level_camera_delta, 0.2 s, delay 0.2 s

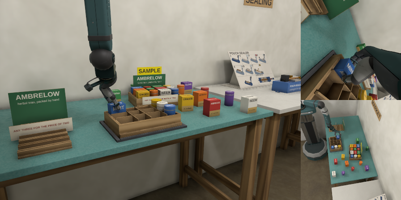R -142 237 845, 37 91 20, -47 0 88, 42, tips 15 18 124, 21 74 126, 4 75 125. Base. Camera 322, 0 25 97, 100 0 0

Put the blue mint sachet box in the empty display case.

R499506500500500500485t501508499i500496499m500497500 B500500500
